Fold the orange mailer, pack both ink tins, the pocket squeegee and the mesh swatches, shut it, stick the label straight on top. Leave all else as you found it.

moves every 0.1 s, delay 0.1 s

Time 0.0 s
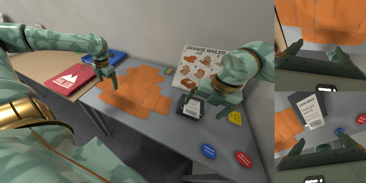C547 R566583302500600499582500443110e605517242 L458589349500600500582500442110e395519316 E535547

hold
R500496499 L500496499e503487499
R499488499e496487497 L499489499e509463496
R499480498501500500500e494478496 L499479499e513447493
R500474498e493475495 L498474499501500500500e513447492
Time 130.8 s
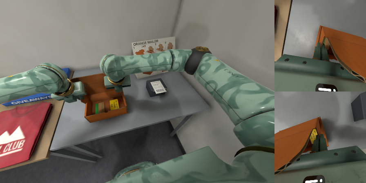C549 R475596334489592538598503520003e552543323 L427596321489592538595498532002e377541256 E484549

R500511490515499502500 L506512491513502503500
R499506493509499501500 L506507494508502502500
R499502497 L505502497502502500514
hold
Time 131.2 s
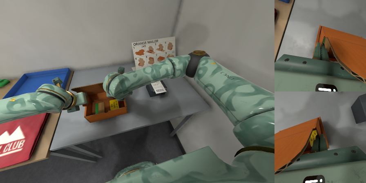C549 R476599331485584552598504521003e553546323 L427600319485584553595497531002e375547251 E484549

hold
hold
L501497498
L503485490500501501500
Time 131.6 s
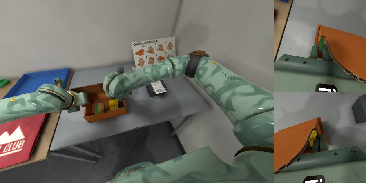C549 R475600331485584552597504522002e553546323 L428600318486584552595497530017e375547251 E484549

L501473481500502501500
L486478478498501500500
R500500500 L469491478494500498500
L459499478488500497500
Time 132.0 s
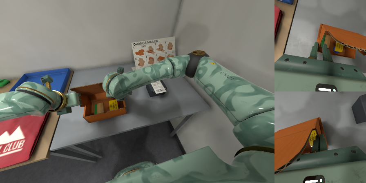C549 R475600331485585551597504522002e552546323 L425592311487585551596498528016e372543247 E484549

L461498480485502497500
L476481493486514500500
L491463508489527504500
L499454516491534506500
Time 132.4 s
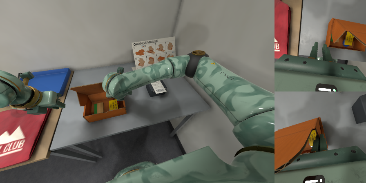C549 R475600331486584552597503522002e553546323 L412587306494594534599501514016e367539233 E484549

L501454517492535506500
L508457518492535505500
L518462520492535505540
L530473521492535506540
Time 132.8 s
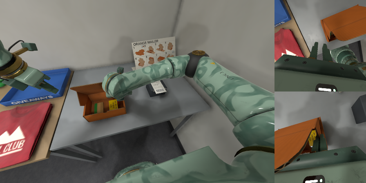C549 R475600331486584552598503522002e553546323 L414568313503597524592507462016e370531242 E484549

R500500500501500500500 L539485520492535506540
L544495518492535506518
L546499517492535505500
L546501517492534505500
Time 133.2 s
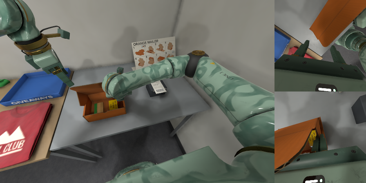C549 R475600331486584552597503522002e552546323 L433562323503600507554505416072e386524266 E484549

L545501518493532505500
L545501518496520503500
L546501519
L545500519
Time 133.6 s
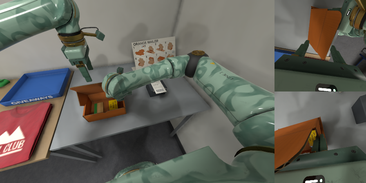C549 R475600331486584552597503522002e552546323 L451563330500600499525499403072e401523277 E484549

L542500518
L527500512
hold
hold
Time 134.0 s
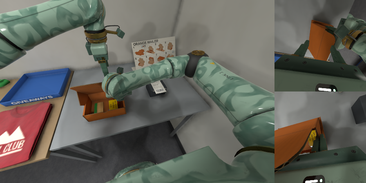C549 R475600331486584552597503522002e552546323 L465563336500600499525499403072e416522285 E484549

hold
hold
hold
L499507501500501500500
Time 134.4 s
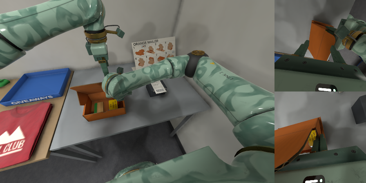C549 R475600331486584552597503522002e552546323 L465563336500600500525500403072e417522285 E484549

L498515503
L498519504500501500500e500518503
R500499500501500500514 L498517504501501500500
L499511502
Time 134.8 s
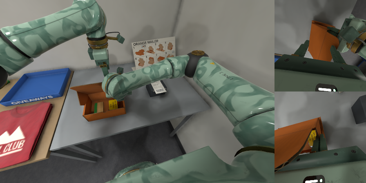C549 R475600331486584552597503522002e552546323 L464570338500600500524500403072e416527286 E484549

R500499499
hold
R501497498
R501485489
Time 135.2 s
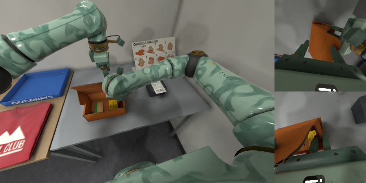C549 R475599331486584553597502522016e552546323 L464571338500600500524500403072e416530286 E484549

R504474482499501499500
R520480486497501499500
R537493495494501498500
R547501499489500497500e548501500
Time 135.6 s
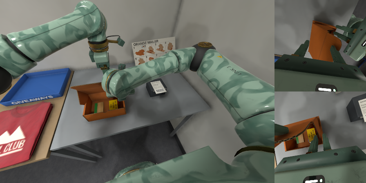C549 R481592326487585550598502521016e554540324 L464571339501600500524500403072e416530286 E484549

R545504500482502498500e549505496
R528510506474511506500e543514493
R509516513467521514500e534523492
R500519517464526519500e527529491
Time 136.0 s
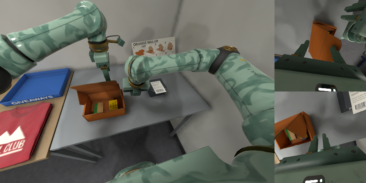C549 R495596329484597517599515504016e576545322 L464571339500600500524500403072e416530286 E484549

R498518518464528520500
R497516518464528520500
R495515518465527520540
R491515518465527520540
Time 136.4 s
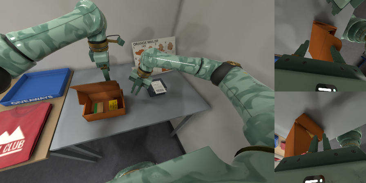C549 R493602336460590481586530458016e582554318 L464571338500600500524500403072e416530286 E484549

R487515517464528520540
R480515512464528521540
R475515508465528521540
R472514507465527520518e486544481
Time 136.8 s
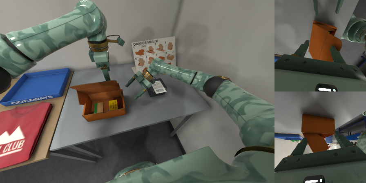C549 R487608343425556465552515416103e582567314 L464571338500600500524500403072e416529286 E484549

R473512505467525518500e482549474
R483508502479516512500e487535479
hold
R498499499499502501500
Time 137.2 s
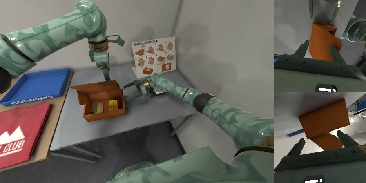C549 R479613345407526473525488404110e576584306 L464571338500600500524500403072e416530286 E484549

hold
hold
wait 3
R499499499
hold
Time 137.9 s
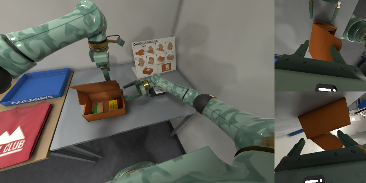C549 R478613345407526474524488404110e576585305 L464571338500600500524500403072e416530286 E484549

hold
R500500499
hold
R496499499500498500500
R488498498500497500500e484503502
R486498496500497500500e485505499
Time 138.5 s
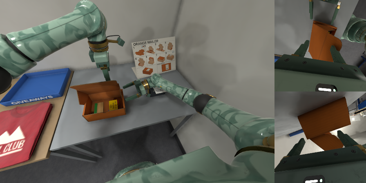C549 R477613345407526473525488404110e575585306 L464571338500600500524500403072e416530286 E484549

R493499493500500500500e497505497
R496500493500506500500e511507492
R493501495501514499500e519510486
R493499497501515500500e517508487 L501503493500501500500
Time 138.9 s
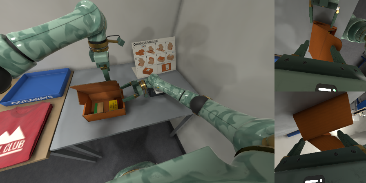C549 R473612343407525474523487404110e573588304 L464571338500600500524500403072e416530286 E484549

R497498498e509504493 L503509482500502500500
L503515478500502500500
L502517483
R500498500499500500500 L501518488
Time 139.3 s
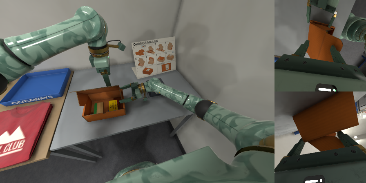C549 R471613342404526487511489401110e578590301 L465574333500600500522500402072e412531285 E484549

R500498500 L502520489
L501521490
L501522490
L501521493
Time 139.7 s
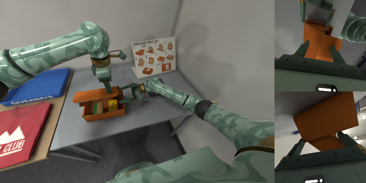C549 R471613342404526487511490401110e578590301 L466583328500600500522500402071e409537284 E484549

L500521499
L499519505500501500497
L498516509
R504498500498494500500 L498513509501500501494
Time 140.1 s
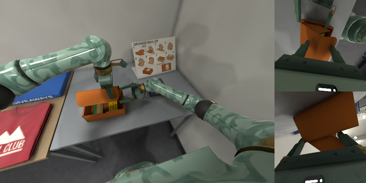C549 R471613342404526487511489401110e577590301 L465591329501600500521499402069e410543284 E484549

R511499501498483500500 L499512507
R512498503499481500500 L498515502504500501500
R508499502500489500500 L499518497511500503500
L500519493516500504500
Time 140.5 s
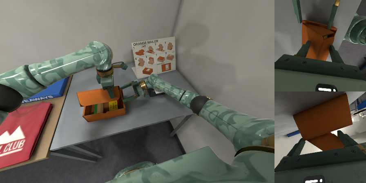C549 R474612343408526470528488405110e572587305 L465595331500600502522502402064e410545284 E484549

L502518491518501504500e488521490
L502518492517501504500
L502517493515501503500
L501516495513501502500
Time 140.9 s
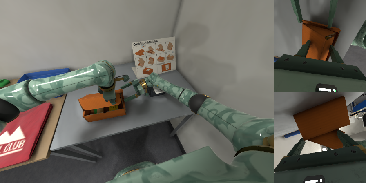C549 R475612343409526467531488406110e571586306 L466602328494596528521528406064e405553280 E484549

L501514497510500502500
L501511497502500501500
L501507495491500499500
L501506494483500497500
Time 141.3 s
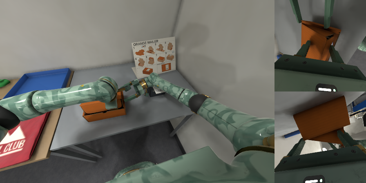C549 R475612343409526467531488406110e571586306 L466608326491591540520541411064e404558278 E484549

L501506493480500496500
R508499503500503500500 L501508492479500496506
R524499509500509500500 L501509492480500496500
R532494508493517503500 L501511493484500497500
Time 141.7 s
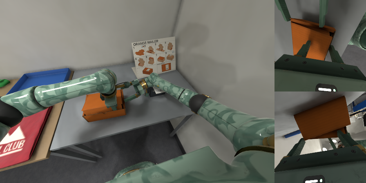C549 R476612343409526469529488405110e572586305 L467610323497599515521516404065e406556279 E484549

R529482500482527507500 L501513494491500499500
R526475493475533510500 L501512496
R527474491472535512500 L500507498
R530478494472535512460 L498492499
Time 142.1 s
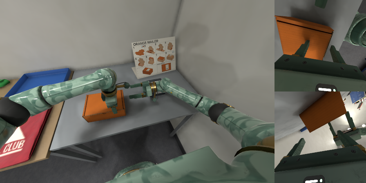C549 R489606345401515499496467406110e594589293 L467615321500600500521500402070e408558280 E484549

R534485496472535512460 L494474499
R538490498472535513460 L485464504500500500460
R540496499472535513463 L474468509500500500460
R542501501472536512500 L466478515500500500460
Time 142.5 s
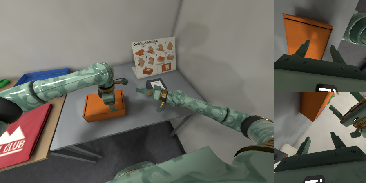C549 R504600343411508545463430439069e612585278 L464606321500600501521501402068e405552280 E484549

R543505502472536512500 L461487519500500500472
R544508501472536512500 L459492520
R544509501471536512500 L459493520
R545510500471536511500 L459493520501500501500
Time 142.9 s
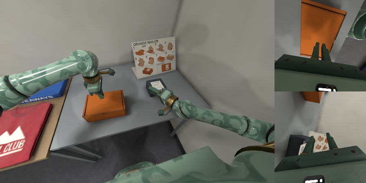C549 R525602343446525580462407503040e620580269 L446599330500600501521501402009e397548276 E484549

R545511498472536511500 L459494521
R535509496478528509500 L468495516
R517505497489514504500 L484497507
R505501499497504501500
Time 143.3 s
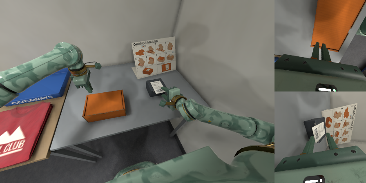C549 R540606342476548584485412545040e621580268 L432597336500600501521501402009e395547274 E484549

hold
hold
R499513509505501501500
R499524517509501502500
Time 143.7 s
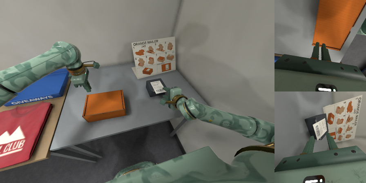C549 R541606342478550584487413548040e621580268 L431597337500600501521501402009e395547274 E484549

R498520520
R496509520
R496503513
hold
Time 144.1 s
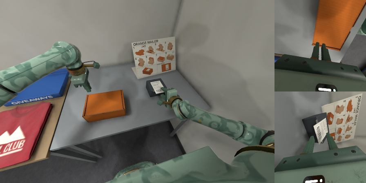C549 R540614350478543588490410541040e615587267 L431597337500600502521502402009e395547274 E484549

hold
R501499499501500500460
Re502498502
hold
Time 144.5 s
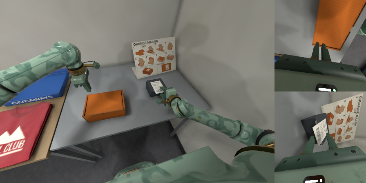C549 R540614352478542588489409541039e615588267 L431597337500600502521502402009e395547274 E484549

hold
hold
R500501499
R500499499
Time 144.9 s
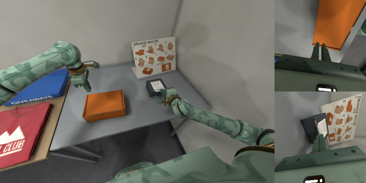C549 R540613352478542588490409540000e615587267 L431597337500600502521502402009e395547274 E484549

R500490498499500500500
R500478497
R498465497499500499500
R493457497498501499500
